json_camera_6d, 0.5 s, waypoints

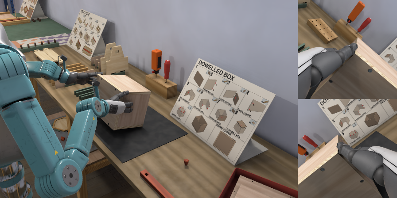R -146 11 1190, -25 -19 95, 91 28 30, 25, tips 70 85 88, 29 122 115, 4 129 121. L -228 -48 1293, 82 50 -28, -37 8 -93, 24, tips 69 -87 88, 30 -122 115, 4 -130 121. Base. Camera 739, 1 -88 -48
{"right": {"position": [-0.146, 0.011, 1.190], "rotation": [0.317, -0.943, -0.101, 0.915, 0.276, 0.295], "gripper": 0.025, "thumb": [0.070, 0.085, 0.088], "index": [0.029, 0.122, 0.115], "middle": [0.004, 0.129, 0.121]}, "left": {"position": [-0.228, -0.048, 1.293], "rotation": [0.445, -0.860, -0.249, -0.370, 0.077, -0.926], "gripper": 0.024, "thumb": [0.069, -0.087, 0.088], "index": [0.030, -0.122, 0.115], "middle": [0.004, -0.130, 0.121]}, "base": [0.000, 0.000, 0.000]}

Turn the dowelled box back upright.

{"right": {"position": [-0.176, 0.049, 1.210], "rotation": [0.107, -0.949, -0.295, 0.959, 0.021, 0.283], "gripper": 0.009, "thumb": [0.069, 0.087, 0.087], "index": [0.032, 0.102, 0.122], "middle": [0.007, 0.109, 0.129]}, "left": {"position": [-0.239, 0.003, 1.291], "rotation": [0.227, -0.869, -0.439, -0.513, 0.276, -0.812], "gripper": 0.009, "thumb": [0.071, -0.086, 0.088], "index": [0.031, -0.101, 0.123], "middle": [0.008, -0.108, 0.130]}, "base": [0.000, 0.000, 0.000]}
